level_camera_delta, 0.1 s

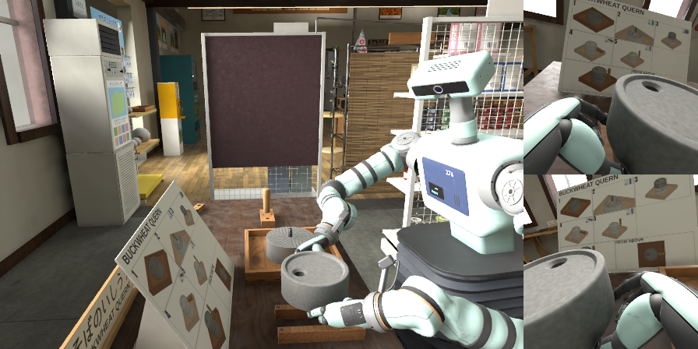R 108 450 715, 1 57 -82, -99 9 6, 26, tips 7 9 104, 16 70 105, 5 26 70. L 123 450 593, -17 58 80, 96 -9 27, 29, tips 7 -9 104, 15 -71 105, 4 -30 61. Base. Camera 517, 0 26 96, 100 2 0

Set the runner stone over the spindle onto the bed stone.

R494471531500491501499t506500501i502498501m500500500 L502472536500492501499t506500501i503502500m500500500 B500500500
